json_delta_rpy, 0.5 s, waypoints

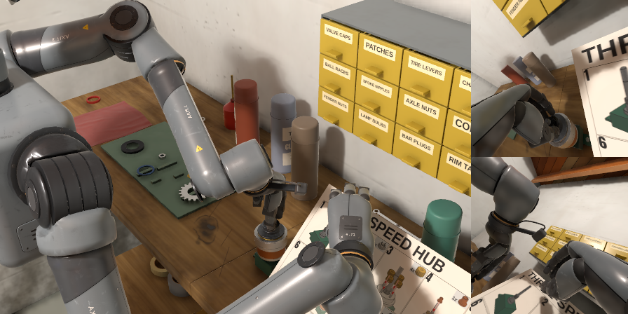R 473 -359 1130, 62 55 -56, 40 39 83, 12, tips 17 32 124, 25 61 124, 6 61 124, -14 61 121. L 452 -199 1031, 1 0 -100, -78 -63 0, 22, tips 17 -28 124, 25 -66 125, 6 -66 125, -13 -40 67. Base. Camera -139 -918 1780, 48 69 -54, 80 -60 -5

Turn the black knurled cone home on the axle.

{"right": {"position": {"x": -0.9, "y": 0.8, "z": 0.7}, "rotation": {"roll": 0.0, "pitch": -0.1, "yaw": 0.0}, "thumb": {"thumb_x": 0.4, "thumb_y": -0.5, "thumb_z": -0.3}, "index": {"index_x": -0.1, "index_y": 0.2, "index_z": 0.1}, "middle": {"middle_x": 0.0, "middle_y": -1.3, "middle_z": -0.1}, "ring": {"ring_x": -0.1, "ring_y": -0.1, "ring_z": 0.0}}, "left": {"position": {"x": -1.1, "y": 0.1, "z": 0.3}, "rotation": {"roll": 0.2, "pitch": -0.1, "yaw": -0.1}, "grip": 0.03, "thumb": {"thumb_x": -0.7, "thumb_y": -1.2, "thumb_z": 0.2}, "index": {"index_x": -0.2, "index_y": 7.2, "index_z": 0.1}, "middle": {"middle_x": 0.0, "middle_y": 1.4, "middle_z": 0.3}, "ring": {"ring_x": -0.2, "ring_y": -0.6, "ring_z": -0.2}}, "base": {"forward": 0.0, "left": 0.0, "turn_left": 0.1}}
